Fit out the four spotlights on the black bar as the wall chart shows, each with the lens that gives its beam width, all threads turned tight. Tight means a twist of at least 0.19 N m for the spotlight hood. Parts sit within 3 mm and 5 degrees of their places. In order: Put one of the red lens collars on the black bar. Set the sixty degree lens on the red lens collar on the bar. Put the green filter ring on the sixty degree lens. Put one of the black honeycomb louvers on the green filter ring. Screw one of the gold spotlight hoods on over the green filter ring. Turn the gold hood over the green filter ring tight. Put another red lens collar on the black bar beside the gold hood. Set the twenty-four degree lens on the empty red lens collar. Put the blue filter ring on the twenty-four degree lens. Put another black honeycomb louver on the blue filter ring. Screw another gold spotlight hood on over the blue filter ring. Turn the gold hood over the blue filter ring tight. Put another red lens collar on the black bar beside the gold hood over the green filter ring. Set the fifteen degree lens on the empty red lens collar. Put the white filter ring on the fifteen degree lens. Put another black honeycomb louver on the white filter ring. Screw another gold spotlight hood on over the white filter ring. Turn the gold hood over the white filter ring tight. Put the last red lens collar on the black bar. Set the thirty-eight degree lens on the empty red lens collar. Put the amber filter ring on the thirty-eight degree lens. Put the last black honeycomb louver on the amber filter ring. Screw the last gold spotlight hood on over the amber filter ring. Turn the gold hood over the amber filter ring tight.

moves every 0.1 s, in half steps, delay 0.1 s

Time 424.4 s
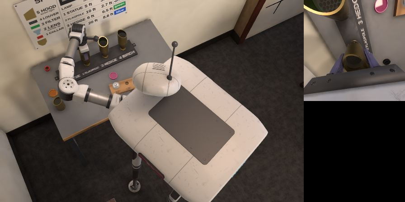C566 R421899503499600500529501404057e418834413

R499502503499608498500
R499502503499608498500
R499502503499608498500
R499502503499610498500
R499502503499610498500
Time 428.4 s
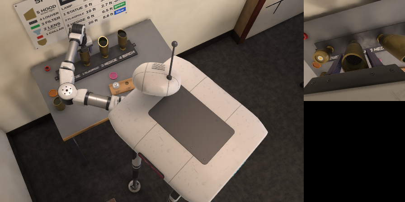C566 R420900503500600500582500557068e416847413

R499500498500390500500
R497498499500388500500
R500498500500388500500
R500500500500390500500
R500500500500390500500e500500500
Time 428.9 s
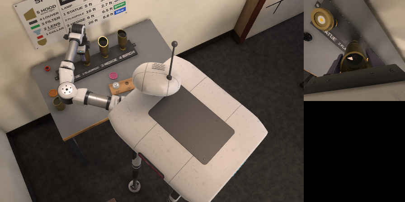C566 R420899503500600500492500600068e417844413

R500500500500390500500
R500500500500390500500
R500500500500390500500
R500500500500390500500
R500500500500390500500
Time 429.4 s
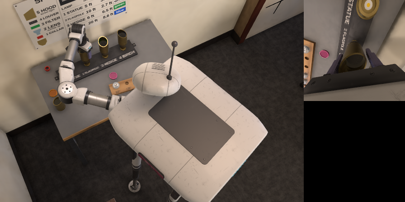C566 R420899503500600500411500545068e417843413

R500500500500390500500
R500500500500390500500
R500500500500388500500
R500500500498388501500
R500500500498390501500
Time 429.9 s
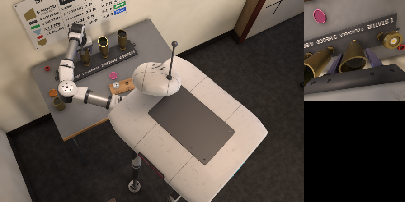C566 R420899503500600500411500455068e417839413

R500500500500390500500e501492497
R500500500500390500500
R500500500500390500500
R500500500498390501500
R500500500498390501500
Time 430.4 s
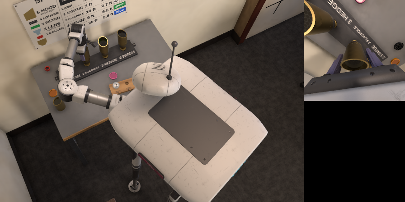C566 R420900503500600500503500400068e418836413

R500500500500390500500
R500500500500390500500
R500500500498392501479e504484500
R500500500498426501500
R500500500500470500500
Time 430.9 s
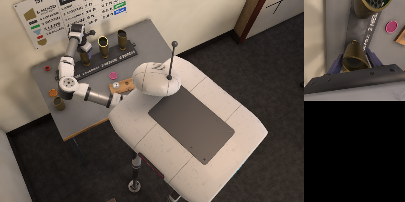C566 R420900503500600500587500451068e419831413

hold
R500500500
hold
hold
R500500500499546498500
R500500500499592498500
